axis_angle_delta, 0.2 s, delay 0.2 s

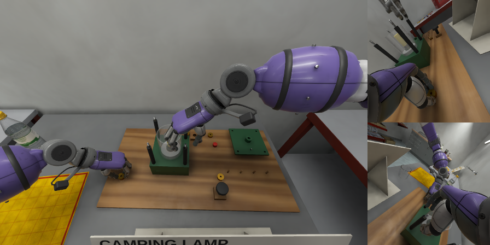R 418 -4 934, -1 6 -100, -16 99 6, 45, tips 14 17 124, 24 76 125, 6 76 125, -10 40 66. L 401 236 755, 0 0 -100, -34 94 0, 15, tips 15 -28 125, 24 -60 126, 6 -56 126, -10 -43 56. Base. Head 0 47. Camera 174 0 1288, 68 0 -73, 0 -100 0

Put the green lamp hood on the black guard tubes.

right position: 2.3 -4.7 2.2; rotation: -0.02 0.02 -1.00 23.0; thumb: 0.0 0.0 0.0; index: 0.0 0.0 0.0; middle: 0.0 0.0 0.0; ring: 0.0 0.0 -0.1
left position: 0.0 0.0 0.0; gripper: 0.0; thumb: 0.2 -2.0 -0.6; index: -0.2 1.3 -0.5; middle: 0.0 0.8 -0.3; ring: 0.0 0.0 0.0
base: 0.0 0.0 0.0
